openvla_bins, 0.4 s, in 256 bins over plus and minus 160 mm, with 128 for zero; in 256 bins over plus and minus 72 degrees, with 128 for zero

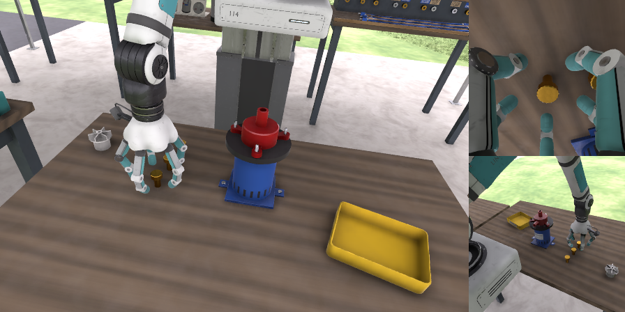R -176 38 650, -7 79 61, 100 2 9, 80, tips 0 -48 147, 45 -15 147, 28 39 146, -28 38 147, -45 -15 146. Base. Camera 475, 7 -79 -60

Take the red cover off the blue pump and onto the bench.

128 126 126 128 128 128 136 128 128 128 128 128 128 128 128 128 128 128 128 128 128 128 128 128 128
